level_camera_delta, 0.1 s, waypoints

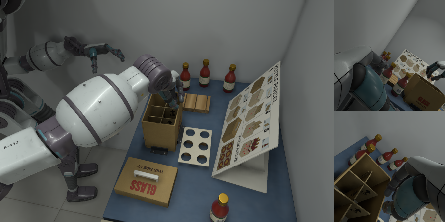R 15 579 608, 30 95 -2, 18 -4 98, 11, tips 21 42 153, 30 73 154, 5 75 154. L -312 632 947, 47 28 -84, -88 24 -41, 119, tips 21 13 152, 30 -130 154, 6 -130 154. Camera 776, -2 72 70, 100 3 0

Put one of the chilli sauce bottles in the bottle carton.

R531499404497524501501t500499501i500501501m500500500 L500500499500500500500
